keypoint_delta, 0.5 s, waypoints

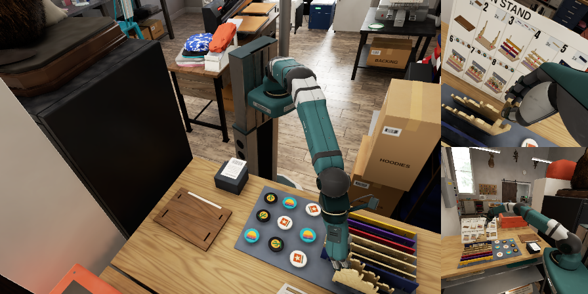R 253 762 321, 38 93 2, -46 21 -86, 11, tips 15 34 125, 24 60 125, 6 60 125. Base. Camera 1845, -9 68 73, 99 13 0

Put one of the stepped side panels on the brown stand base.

R500502500495502491505497509t500506500i500496500m500495500
